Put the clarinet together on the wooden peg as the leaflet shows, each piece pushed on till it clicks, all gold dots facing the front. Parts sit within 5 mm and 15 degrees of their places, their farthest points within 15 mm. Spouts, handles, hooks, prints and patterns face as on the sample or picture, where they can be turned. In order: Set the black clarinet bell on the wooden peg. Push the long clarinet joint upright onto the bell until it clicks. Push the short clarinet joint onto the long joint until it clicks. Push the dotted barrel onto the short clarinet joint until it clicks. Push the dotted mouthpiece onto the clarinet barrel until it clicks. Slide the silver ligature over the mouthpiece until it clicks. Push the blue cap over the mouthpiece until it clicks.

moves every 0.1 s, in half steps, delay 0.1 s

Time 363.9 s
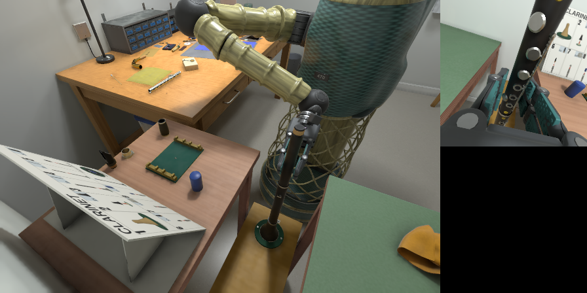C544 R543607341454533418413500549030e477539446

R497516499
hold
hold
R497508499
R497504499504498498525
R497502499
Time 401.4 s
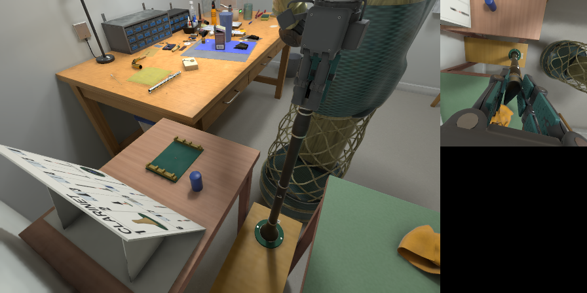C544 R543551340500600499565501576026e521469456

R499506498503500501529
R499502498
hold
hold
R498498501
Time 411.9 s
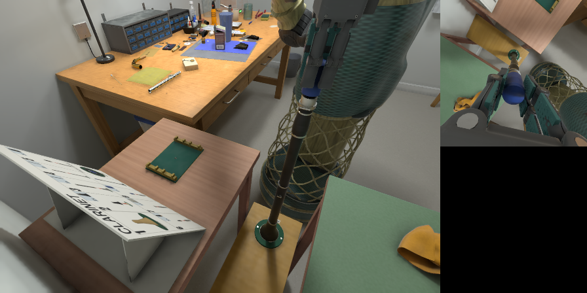C544 R543540340500600500521500598031e517471457

R500508500
R500512500
R502512499
R502510499
R500510500
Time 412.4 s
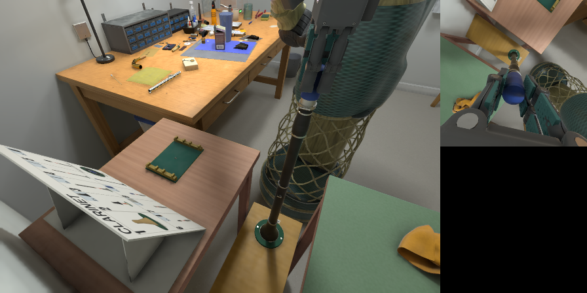C544 R543543340500600500521500598031e516472456

R500512500
R500512500
R500510500
R500510500
R500510500
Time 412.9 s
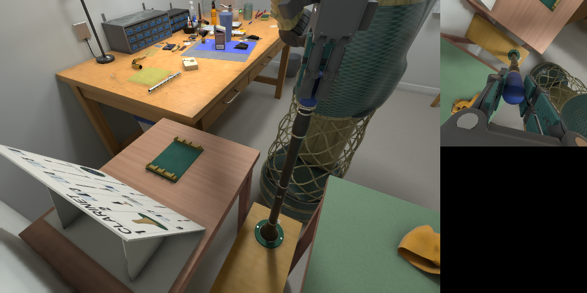C544 R543546340500600500521500598031e516473456

R500514500
R499518498
R499522498
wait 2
R499526498
R498530496
R497534497
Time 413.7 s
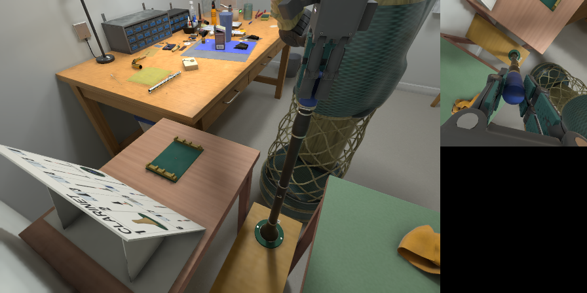C544 R543546340500600499521501598031e516473456

R497538497
hold
hold
hold
R498520496
R498506496502500499529
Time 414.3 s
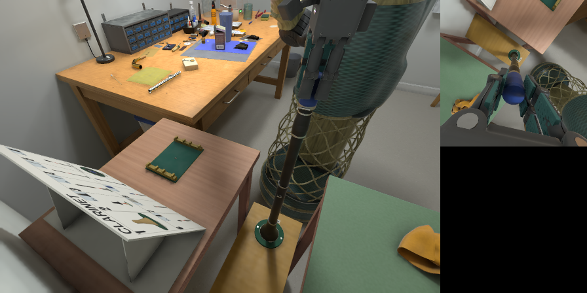C544 R543546340500600499521501598031e515473456

R498504496
R500500500
R501496502
R501496502
R500488500
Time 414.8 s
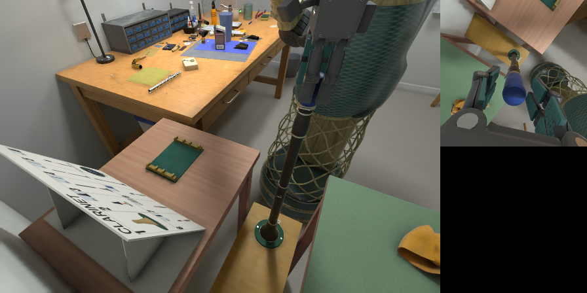C544 R543546340500600500521500598060e515473456

R500474500
R500450500
R501432502
R505428513
R509436531
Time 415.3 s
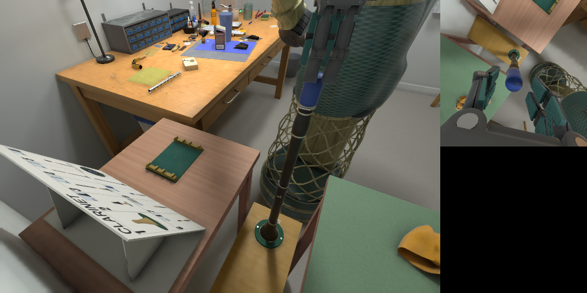C544 R543534340500600500521500598060e517471457

R514446559
R519456581
R521468587
R520480580
R515490557
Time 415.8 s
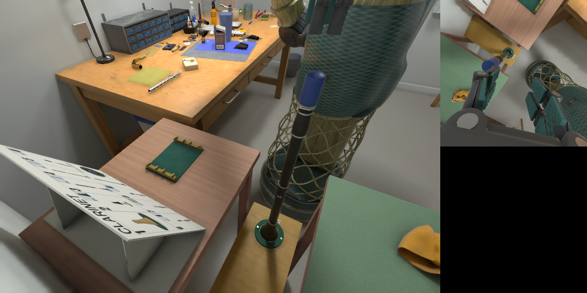C544 R547522359500600499521501598060e518463473

R508496536
R504500516
hold
hold
hold
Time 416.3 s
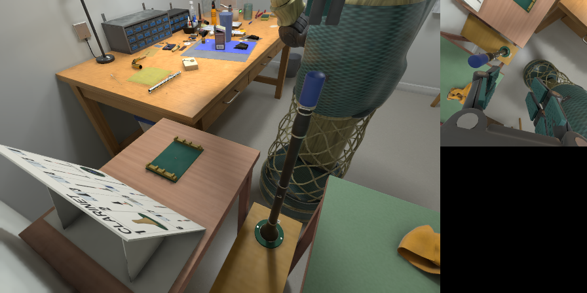C544 R549521365500600500521500598060e517461481

hold
hold
hold
hold
hold
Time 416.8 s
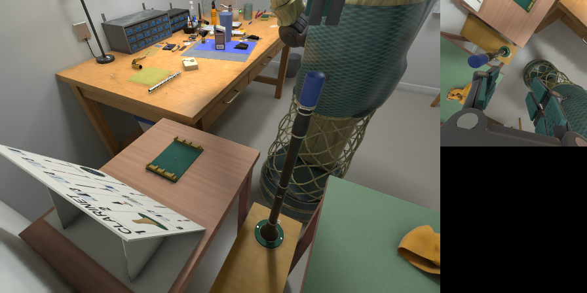C544 R549521365500600500521500598060e517461481

hold
hold
hold
hold
hold
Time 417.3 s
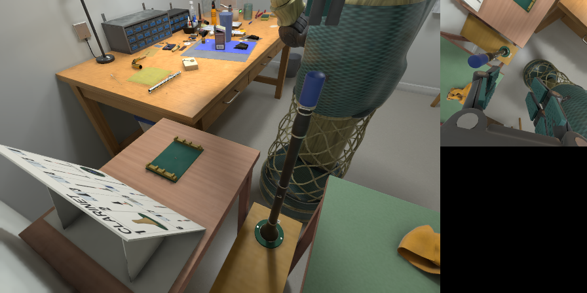C544 R549521365500600500521500598060e517461481

done
